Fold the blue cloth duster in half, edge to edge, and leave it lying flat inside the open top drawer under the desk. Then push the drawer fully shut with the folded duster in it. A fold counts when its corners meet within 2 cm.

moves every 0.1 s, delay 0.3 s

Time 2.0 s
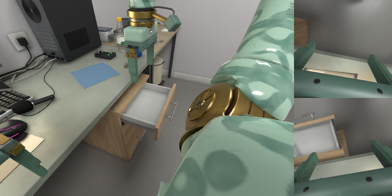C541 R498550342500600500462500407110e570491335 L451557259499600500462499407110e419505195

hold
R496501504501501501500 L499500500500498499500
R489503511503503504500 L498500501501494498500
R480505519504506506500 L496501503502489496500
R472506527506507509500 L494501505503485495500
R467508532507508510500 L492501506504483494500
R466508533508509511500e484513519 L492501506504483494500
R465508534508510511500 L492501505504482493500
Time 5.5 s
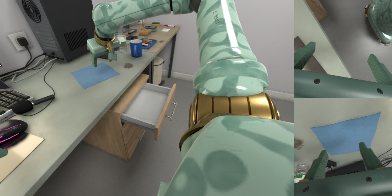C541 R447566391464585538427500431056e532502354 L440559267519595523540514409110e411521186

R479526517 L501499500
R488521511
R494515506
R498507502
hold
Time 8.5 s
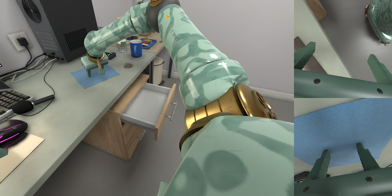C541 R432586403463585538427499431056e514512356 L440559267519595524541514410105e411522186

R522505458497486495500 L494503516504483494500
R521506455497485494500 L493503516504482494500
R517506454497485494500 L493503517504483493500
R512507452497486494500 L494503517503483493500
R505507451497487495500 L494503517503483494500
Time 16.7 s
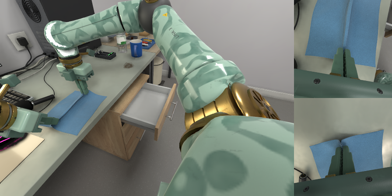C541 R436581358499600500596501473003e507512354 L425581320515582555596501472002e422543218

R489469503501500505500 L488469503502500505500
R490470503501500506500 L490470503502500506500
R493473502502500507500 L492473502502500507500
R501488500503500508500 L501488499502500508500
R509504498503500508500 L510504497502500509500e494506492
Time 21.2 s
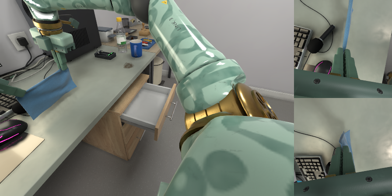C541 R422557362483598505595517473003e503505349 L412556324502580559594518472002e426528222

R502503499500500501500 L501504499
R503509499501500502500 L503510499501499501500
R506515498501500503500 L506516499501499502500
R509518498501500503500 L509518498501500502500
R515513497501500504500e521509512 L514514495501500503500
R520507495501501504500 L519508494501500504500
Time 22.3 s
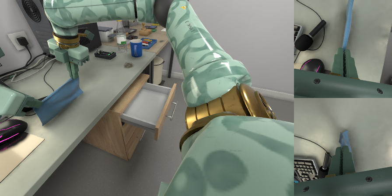C541 R433565359473596508592528474003e520509356 L422564321494578562593527474002e420533215

R526517493501500505500 L526517493501500506500
R524520493501500505500 L524520493501500505500e501510502
R522522494501500505500 L523522494501500505500
R520523494501500504500 L520523494501501504500
R516523495 L516523495
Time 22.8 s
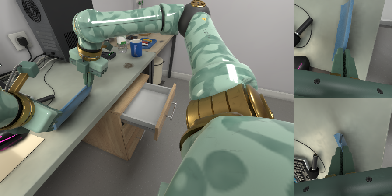C541 R446573355463592511589539474003e538519360 L435572317486575564589538475002e419535214

R512519496 L511519496500500501500
R508513497500500500500 L509514498
R505507499 L505507499500500501500
L502502499
hold
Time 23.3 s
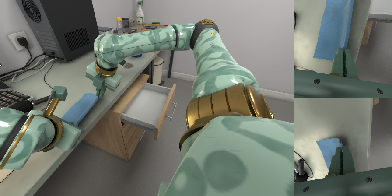C541 R453583353459591512587542475003e546529361 L443583315483574565587542475002e420541215

hold
R502498499501500501527 L501498499500500500540
R504497499 L503497499500500500540
R505494498 L505494498500500500540
R506489497 L506489497500500500517
R503476495499501500500 L504475495
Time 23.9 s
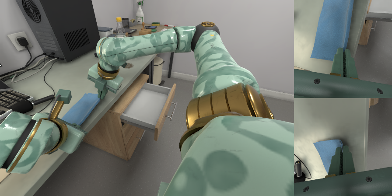C541 R454584353459590512587543475023e548530361 L444583315483574565587543475029e420541215

R499466492498505499500e493490501 L499464490499500498500
R494473488495515498500e481476499 L490470478498500494500
R489488484492525497500e472467498 L481483467497500490500
R485496482491531497500e466464496 L476493461496500487500
R484499480491532497500e462466493 L476495460496500487500
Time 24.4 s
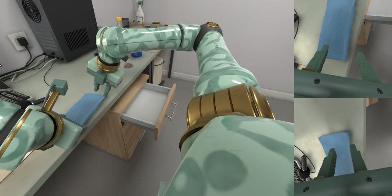C541 R455573350460591513585542469030e546526361 L444572311484575565588541475059e417534211

R483500478491532497500e460467490 L476495460496500487500
R483501478490531497500 L475496459496500487500
R483500477490532497500 L475495459496500488500
R484500478490532497500 L477495461496500488500
R483500478490531498500 L481496468497500490500
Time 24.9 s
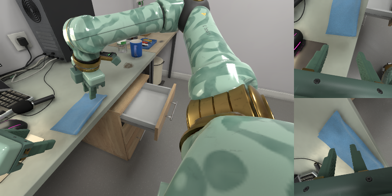C541 R447572341474595516557529423030e526508357 L432568291501580560595518473059e409537189

R483500477490531498500e468484482 L486497476498500493500
R483500477491531497500e470493486 L493498487499500496500
R484500477491531497500e472503491
R486500481492525498500e479508496
R490500486494518499500e487508499
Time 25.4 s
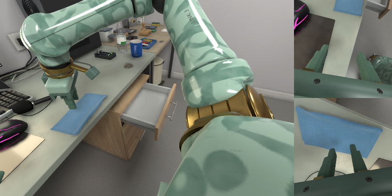C541 R438573329487599510506510401030e508499348 L422566275515582556596501473059e408539175

R496499493497510500500e493504499
R499499498e498502500
R500499500499500500500
hold
hold
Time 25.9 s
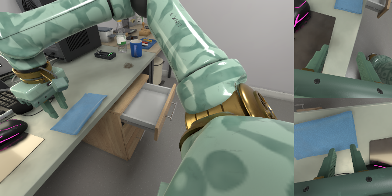C541 R433573322493600503472501404030e502501346 L422566275516582555596500473059e408539175

R501503499
R502508498e499509505
R502514498500499500500e497515507
R502518499e497514506
R501520499500499500500e495513504
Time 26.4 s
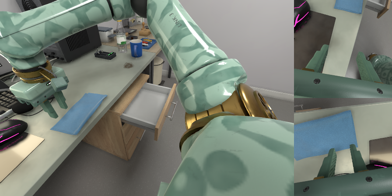C541 R433574322493600502473500404030e501503347 L422566275516582555596500473059e408539175

R501518499
R502515499
R501512499
R501509500
R500506500
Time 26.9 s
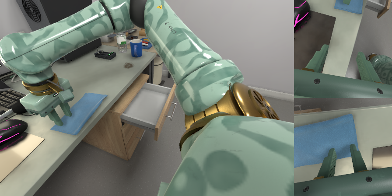C541 R433583321493600502474500403030e500509349 L422566275516582555596500473059e408539175

R501503500
hold
hold
R500503500500500500490
R500503500500500500490
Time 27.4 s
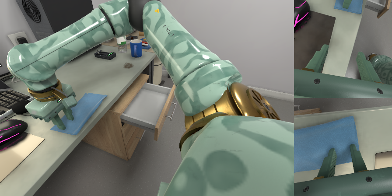C541 R433586321493600502474500403029e499510350 L422566275516582555596500473059e408539175

R500503501501500500490
R501503501501500500490
R501503501501500499495
R500502501500500499495
R501498501
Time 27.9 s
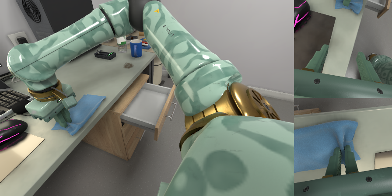C541 R433586321492600502474500403009e499510350 L422566275516582555596500473059e408539175

R502492502
R502483503
R501476504
R501474504
R502475504
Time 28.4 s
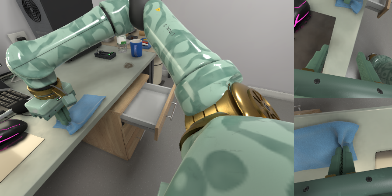C541 R434583322493600502474500403003e500508349 L422566275516582555596500473059e408539175

R502480503e506496501
R501485503e504498501
R501492502
hold
hold
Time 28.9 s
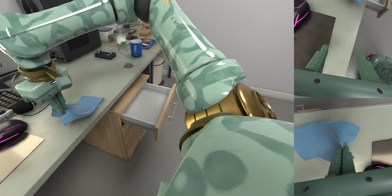C541 R434572324493600502474500403003e503505349 L422566275516582555596500473059e408539175

hold
R501490502
R502478505
R503465509
R504457512
R506453514e512486496
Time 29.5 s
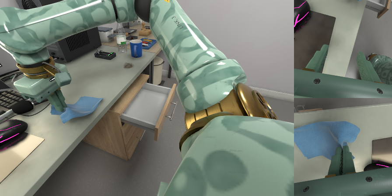C541 R434569325493600502474500403003e505502349 L422566275516582555596500473059e408539175

R509454515
R521464520502502500500
R535477524504503499500
R546489527504504498500
R551497528504505498500e545510513
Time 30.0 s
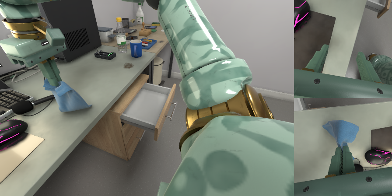C541 R437547332493600502474500403003e513495347 L422566275516582555596500473059e408539175

R553501528505505498500e546518514
R553502528505505497500e544521512
R551504530505505497500e542524510
R548508533505505497500e539530510
R544515537505503497500
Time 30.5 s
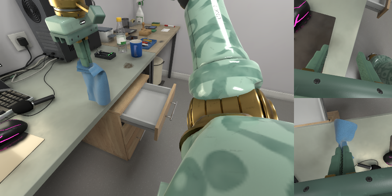C541 R462543346495599510467508406003e537501353 L422566275516582555596500473059e408539174

R539519539505502497500
R534524542505501497500
R529527544505501497500
R526529544504500497500
R525529544505500497500e505555503
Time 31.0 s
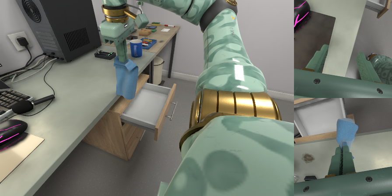C541 R484550364499598518462516409003e554521358 L422566275516582555596500473059e408539175

R524530544505500497500e506550498
R526530544505500497500e507541495
R525528544505500498500e507536493
R526528545505501498500e503533493
R526529545505501498500e500534492
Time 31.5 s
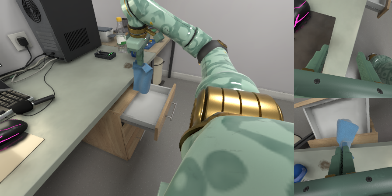C541 R497565387502597525463524410003e557548358 L422566275516582555596500473059e408539175

R525530544506500497500e495533493
R522531541505500497500e495527493
R519532537505500498500e494523494
R516530532
R513530527504500499500
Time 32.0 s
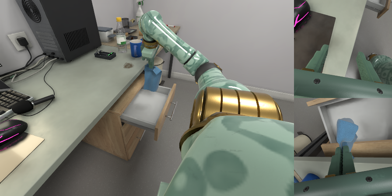C541 R509580410505595532464531412003e557564355 L422566275516582555596500473059e408539174

R511531525
R511531523503500498500
R509525519503500499500
R506517513
R504509507
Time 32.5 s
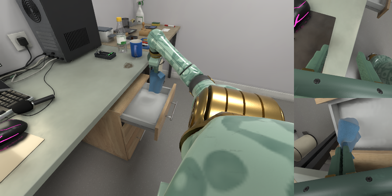C541 R516596425506593535464535413003e553572353 L422566275516582555596500473059e408539175

R502503503
hold
hold
hold
hold
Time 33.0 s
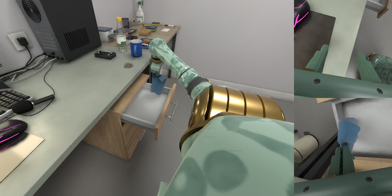C541 R518603430507593537465537414003e553573352 L422566275516582555596500473059e408539175

hold
hold
hold
hold
hold
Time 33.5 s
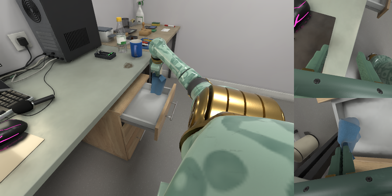C541 R518603430507593537465537414003e553573352 L422566275516582555596500473059e408539175

hold
hold
hold
hold
hold
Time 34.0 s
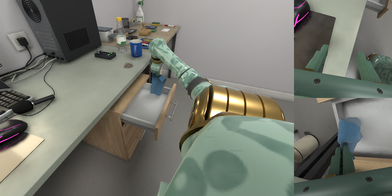C541 R518603430507593537465537414003e553573352 L422566275516582555596500473059e408539175

R501504501501500499500
R501510501
R500515498500500500500
R499517493499500500500
R495513484498500500500
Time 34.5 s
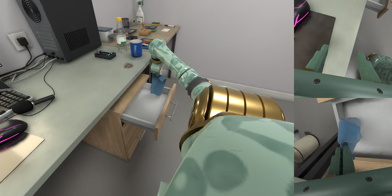C541 R518605430508592538465538414003e553574352 L422566275516582555596500473059e408539175

R491509476497500501500
R488507472496500502500
R487510470495500502500
R487514468495500502500e500516489
R487518467494500502500
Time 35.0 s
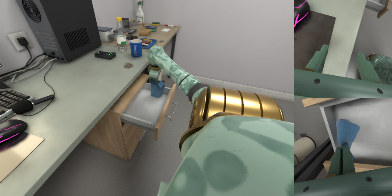C541 R515612421507594534464534413003e554580348 L422566275516582555596500473059e408539175

R488522468493500503500
R488524470493500503500
R488526471493500503500
R489527472493500503500
R490528474492500504500e496515487
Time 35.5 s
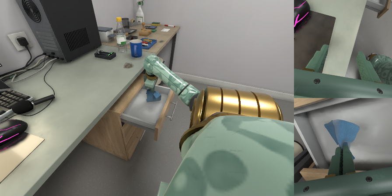C541 R508622405503597524463523410003e555588342 L422566275516582555596500473059e408539175

R490529475491500504500e495515487
R491528477490500504500e495512489
R492528479491500503500e495511490
R495526486494500502500e495510491
R498523494497500502500e495508493
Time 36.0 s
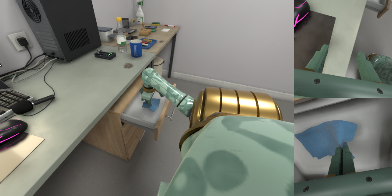C541 R502637392497599509462507408003e554595335 L422566275516582555596500473059e408539175

R501517499
R502512501
R501509501500500500500
R500508501
R501505500
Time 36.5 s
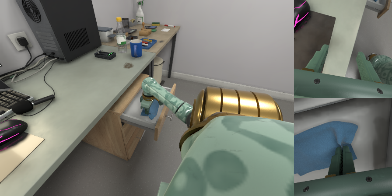C541 R501648388494600504462501408003e552598332 L422566275516582555596500473059e408539175

hold
hold
R499505497500500499540
R498505493500500499540
R497505491499500500529
R497506490
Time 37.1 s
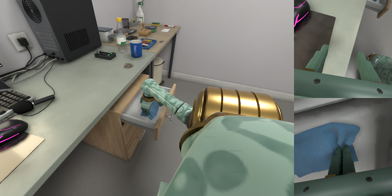C541 R501649389494600504462501408004e551599332 L422566275516582556596500473059e408539175

R498505491
R498502492
R501487496
R504469500502499499500e508493506
R510460506506496497500e512489508
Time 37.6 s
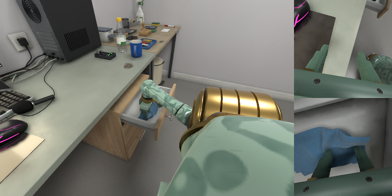C541 R500649385494600503462500408045e552599331 L422566275516582555596500473059e408539175

R515465510510492495500e515488506
R519467513512490494500e517488505
R521467514512490494500e517488504
R521466513512490493500e517489503
R520467513512490493500e515490502
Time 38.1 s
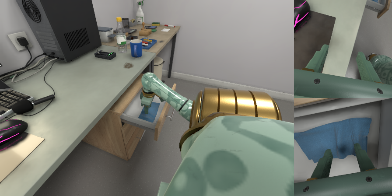C541 R504634387498599513469512406046e558594333 L422566275516582555596500473059e408539175

R517473511510492495500
R513481508507494496500
R507490504
hold
R500499500
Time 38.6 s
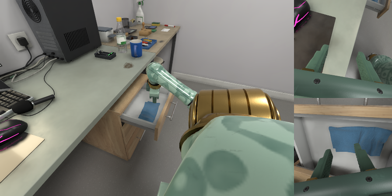C541 R514618394505594533487533407046e566590334 L422566275516582555596500473059e408539175

hold
R500500501500500500460
R497504504498500502460
R493509509495501505460
R489515514492502508484
R486519518490503510500
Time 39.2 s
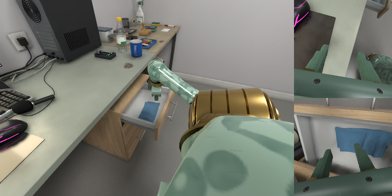C541 R515617395505594534489535407031e565589335 L422566275516582555596500473059e408539175

R484521521489503512500
R483520521488503512500e474501511
R484520519488503512500
R484520518490503511500
R486519516494503509500
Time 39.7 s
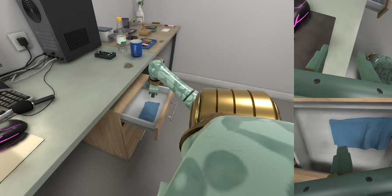C541 R508626403491598518481516403000e555590340 L422566275516582555596500473059e408539175

R486518515498503508500
R487518513501503507500
R488518511503503506500
R490516509503503504500
R493511507502502503500
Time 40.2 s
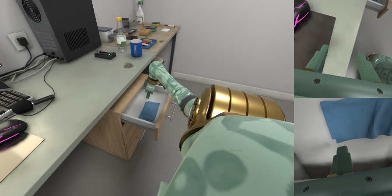C541 R500636412474596506475499403000e544589344 L422566275516582555596500473059e408539175

R496505504
hold
hold
R501500499
hold
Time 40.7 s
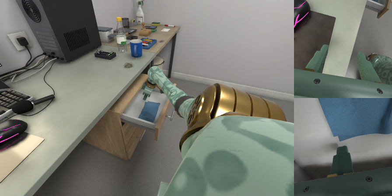C541 R496642416469595509472500404000e541589344 L422566275516582555596500473059e408539175

R500504498
R500508497
R501511497500500501500
R501511497
R501509498
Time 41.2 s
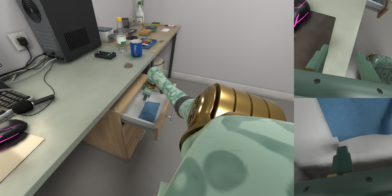C541 R496644415469595509472500404000e541590344 L422566275516582555596500473059e408539175

R500506499
R500503500
hold
hold
R501502501
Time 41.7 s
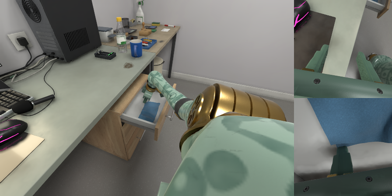C541 R496648415468594509472500404000e540591343 L422566275516582555596500473059e408539175

R503502503
R505502505
R506502506
R507502507
R507502507
R505502506
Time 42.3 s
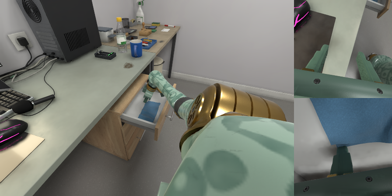C541 R497648416468594509472500404000e540590344 L422566275516582555596500473059e408539175

R504501504
hold
hold
hold
R501498500
